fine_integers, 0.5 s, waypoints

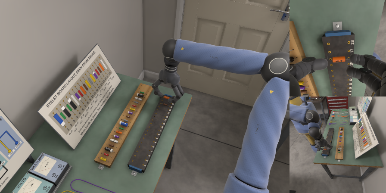R 518 -725 910, -1 21 -98, -100 9 3, 42, tips 0 -33 159, 15 34 160, -15 30 159. Base. Camera 232 147 1945, 28 -60 -75, -91 -42 0
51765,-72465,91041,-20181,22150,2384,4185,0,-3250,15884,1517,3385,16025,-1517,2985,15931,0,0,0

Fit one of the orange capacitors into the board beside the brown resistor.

51586,-72461,90172,-20218,22174,2514,2697,0,-2897,15760,1517,2965,15895,-1517,3046,15905,-9,0,-9
